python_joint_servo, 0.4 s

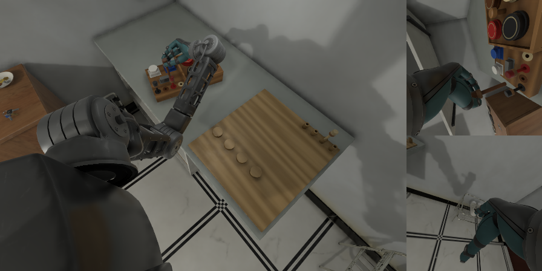R joints -54 54 47 131 58 -57 14, 367 -465 928, 0 0 -100, 100 0 0, 96, tips 15 -12 123, 21 106 124, 4 106 125, -13 107 122. L joints 13 13 40 100 -70 -103 -12, 221 676 970, -90 9 -43, -12 -99 6, 19, tips 15 -27 125, 24 -60 126, 6 -60 125, -10 -43 55. Torso joints 358. Base. Head 72 64. Camera 179 59 1501, 14 42 -90, 95 -31 0
right.servo_j([-0.951, 0.948, 0.817, 2.278, 1.017, -0.999, 0.246])
right.gripper.move(0.096)
right.move_thumb(0.015, -0.012, 0.123)
right.move_index(0.021, 0.106, 0.124)
right.move_middle(0.004, 0.106, 0.125)
right.move_ring(-0.013, 0.107, 0.122)
left.servo_j([0.227, 0.233, 0.699, 1.740, -1.220, -1.791, -0.216])
left.gripper.move(0.019)
left.move_thumb(0.015, -0.027, 0.125)
left.move_index(0.024, -0.060, 0.126)
left.move_middle(0.006, -0.060, 0.125)
left.move_ring(-0.010, -0.043, 0.055)
torso.move(0.358)
base.move(0.000, 0.000, 0.000)
head.move(1.255, 1.117)

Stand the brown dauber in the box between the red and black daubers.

right.servo_j([-0.951, 0.949, 0.817, 2.279, 1.015, -0.999, 0.247])
left.servo_j([0.119, 0.209, 0.716, 1.610, -1.242, -1.718, -0.023])
left.gripper.move(0.004)
left.move_thumb(0.017, -0.037, 0.122)
left.move_index(0.023, -0.053, 0.124)
left.move_middle(0.006, -0.058, 0.124)
left.move_ring(-0.010, -0.042, 0.056)
head.move(1.253, 1.117)
